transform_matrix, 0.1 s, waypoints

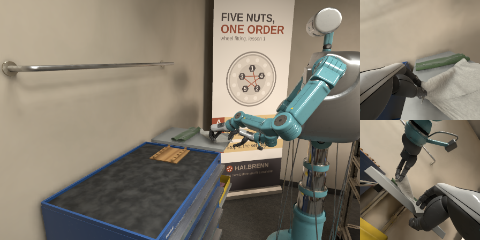R 460 53 956, 76 -8 -64, 64 -6 77, 35, tips 15 21 125, 21 70 125, 4 71 125. L 548 150 997, 32 -38 -87, -93 -31 -21, 0, tips 16 -44 125, 22 -51 126, 3 -43 124. Base. Camera 181 1424 1439, 40 -88 -24, -91 -42 -1
right matrix: 0.096 0.640 0.763 0.460 0.995 -0.058 -0.077 0.053 -0.005 0.766 -0.642 0.956; gripper: 0.035; thumb: 0.015 0.021 0.125; index: 0.021 0.070 0.125; middle: 0.004 0.071 0.125
left matrix: 0.189 -0.927 0.325 0.548 -0.871 -0.311 -0.382 0.150 0.455 -0.211 -0.865 0.997; gripper: 0.000; thumb: 0.016 -0.044 0.125; index: 0.022 -0.051 0.126; middle: 0.003 -0.043 0.124
base: 0.000 0.000 0.000

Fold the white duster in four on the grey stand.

right matrix: 0.096 0.640 0.763 0.462 0.995 -0.058 -0.077 0.052 -0.005 0.767 -0.642 0.959; gripper: 0.022; thumb: 0.015 0.029 0.125; index: 0.021 0.064 0.125; middle: 0.004 0.064 0.125
left matrix: 0.196 -0.925 0.326 0.548 -0.869 -0.318 -0.379 0.150 0.454 -0.209 -0.866 0.997; thumb: 0.019 -0.074 0.112; index: 0.018 -0.029 0.116; middle: 0.005 -0.038 0.121
base: 0.000 0.000 -0.001
